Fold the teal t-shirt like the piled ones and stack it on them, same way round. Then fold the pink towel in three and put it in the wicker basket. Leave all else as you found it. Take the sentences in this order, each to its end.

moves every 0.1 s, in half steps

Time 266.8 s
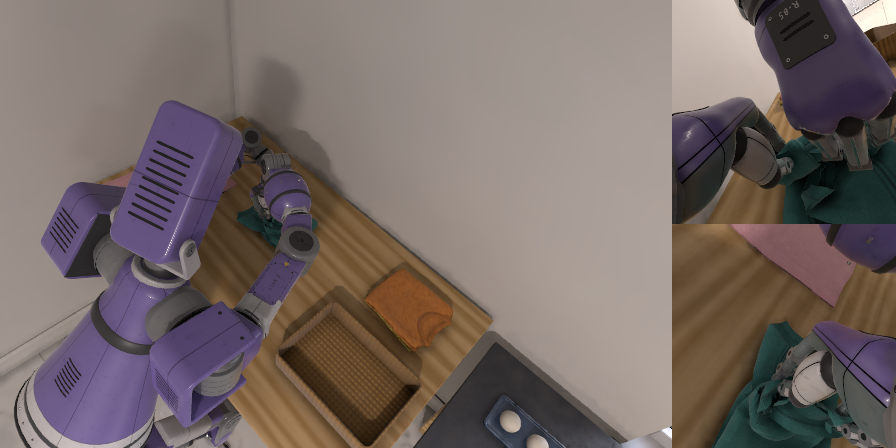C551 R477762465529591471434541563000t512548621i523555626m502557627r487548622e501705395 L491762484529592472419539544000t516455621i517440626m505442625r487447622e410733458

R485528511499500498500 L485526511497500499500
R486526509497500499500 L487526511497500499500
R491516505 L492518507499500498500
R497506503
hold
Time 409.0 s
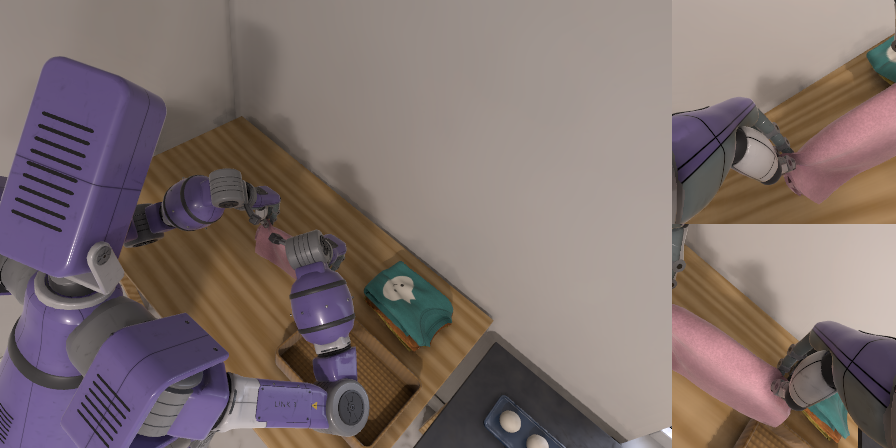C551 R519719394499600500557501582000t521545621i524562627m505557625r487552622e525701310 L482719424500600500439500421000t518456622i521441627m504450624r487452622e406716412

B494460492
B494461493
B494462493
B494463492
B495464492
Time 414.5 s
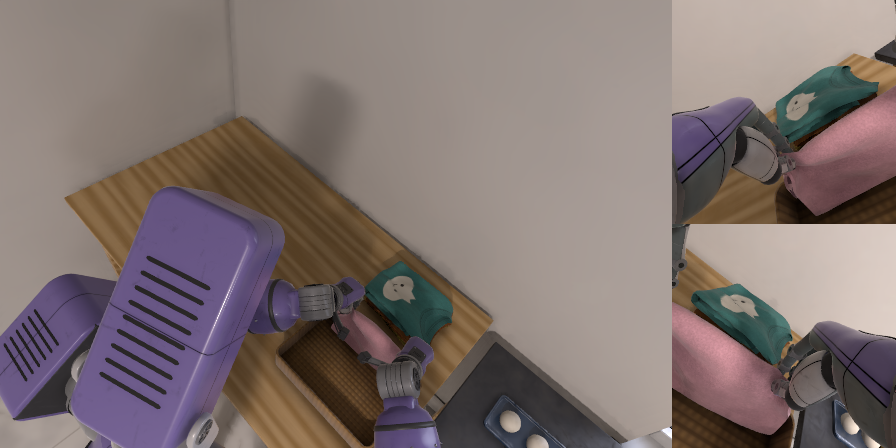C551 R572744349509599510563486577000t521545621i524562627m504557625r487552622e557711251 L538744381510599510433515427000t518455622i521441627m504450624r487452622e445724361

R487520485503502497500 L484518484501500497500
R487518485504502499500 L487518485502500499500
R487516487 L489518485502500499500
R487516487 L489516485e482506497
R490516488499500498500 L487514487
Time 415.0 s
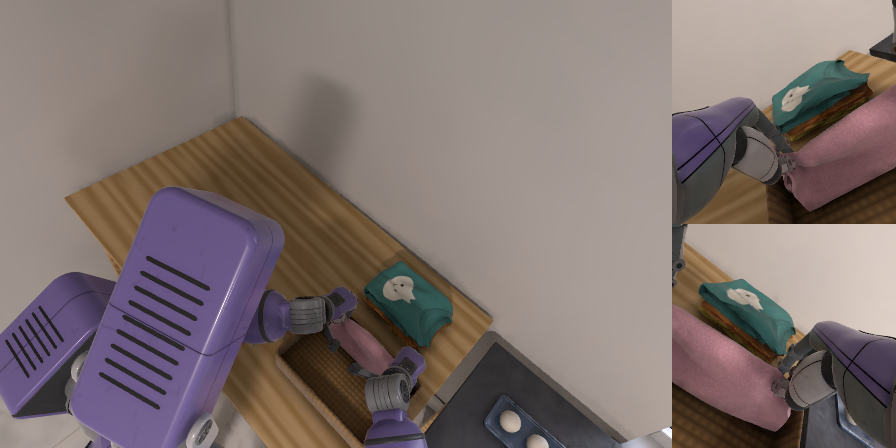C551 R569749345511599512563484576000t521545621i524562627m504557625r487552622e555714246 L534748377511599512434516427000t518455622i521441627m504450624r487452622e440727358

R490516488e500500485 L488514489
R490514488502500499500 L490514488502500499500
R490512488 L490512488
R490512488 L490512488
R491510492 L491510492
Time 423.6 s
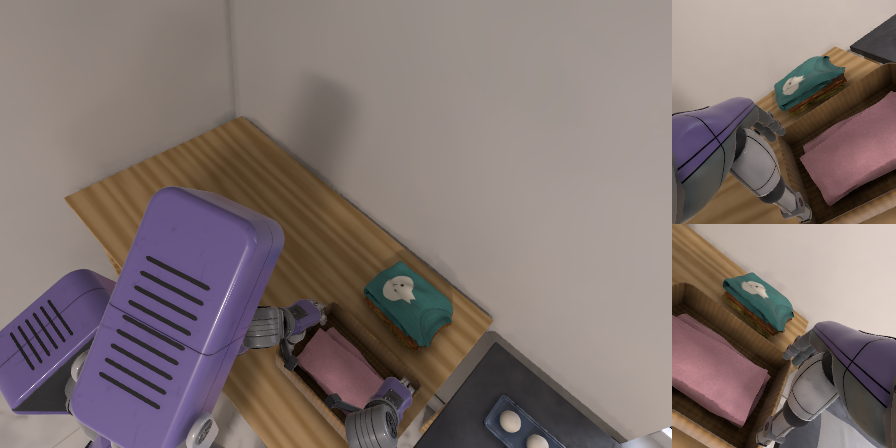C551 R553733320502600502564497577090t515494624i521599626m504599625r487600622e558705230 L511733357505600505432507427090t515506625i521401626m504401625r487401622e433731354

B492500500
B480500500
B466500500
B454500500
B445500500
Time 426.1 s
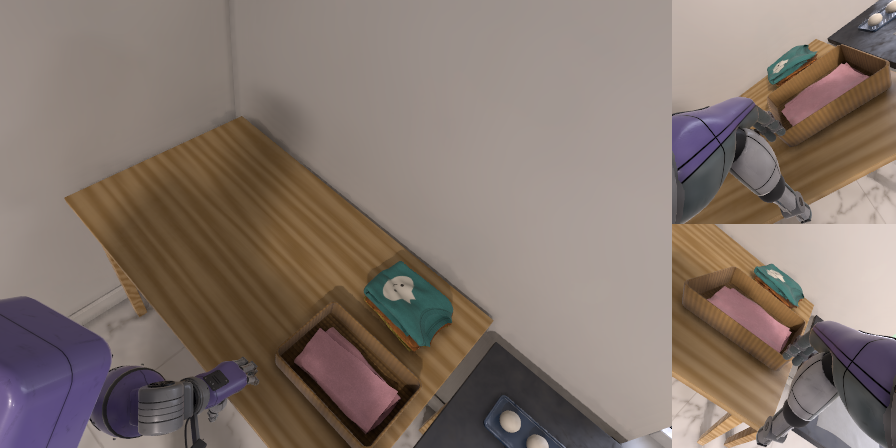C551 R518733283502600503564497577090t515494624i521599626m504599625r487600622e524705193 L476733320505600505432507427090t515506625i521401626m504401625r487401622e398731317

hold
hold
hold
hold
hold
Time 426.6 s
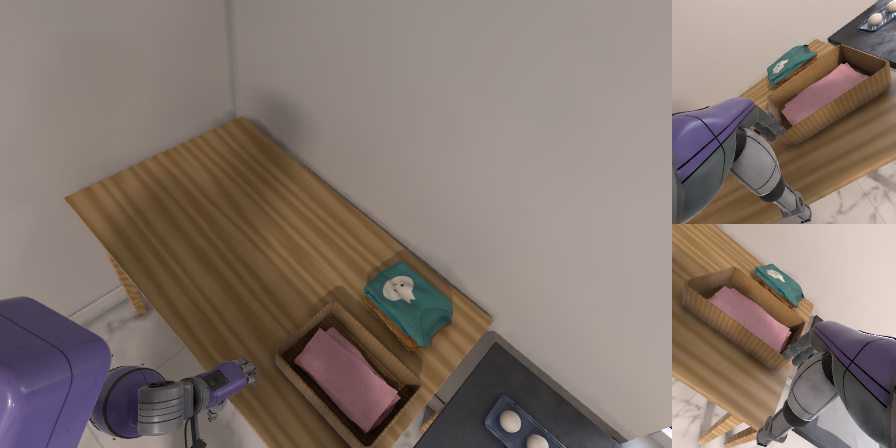C551 R518733283502600503564497577090t515494624i521599626m504599625r487600622e524705193 L476733320505600505432507427090t515506625i521401626m504401625r487401622e398731317

done
